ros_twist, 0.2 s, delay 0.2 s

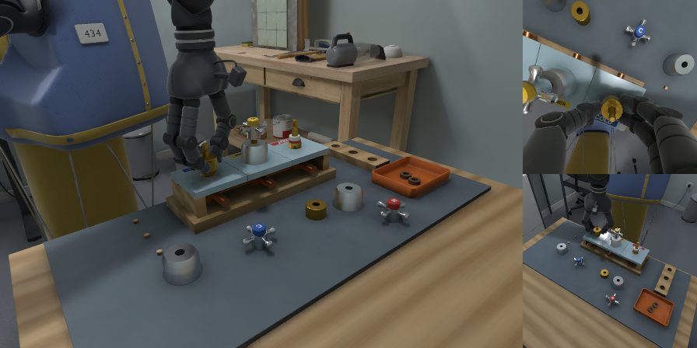R 555 -159 932, 0 0 -100, -5 -100 0, 24, tips 0 -23 176, 15 24 178, -15 23 177. Camera 941 -592 1165, -48 76 -43, 85 52 -3

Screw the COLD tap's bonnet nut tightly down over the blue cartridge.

twist: {linear: {x: 0.004, y: 0.000, z: -0.001}, angular: {x: -0.01, y: 0.01, z: -1.82}}
gripper: {position: 0.009}
thumb: {thumb_x: 0.000, thumb_y: 0.000, thumb_z: 0.000}
index: {index_x: 0.000, index_y: 0.000, index_z: 0.000}
middle: {middle_x: 0.000, middle_y: 0.000, middle_z: 0.000}
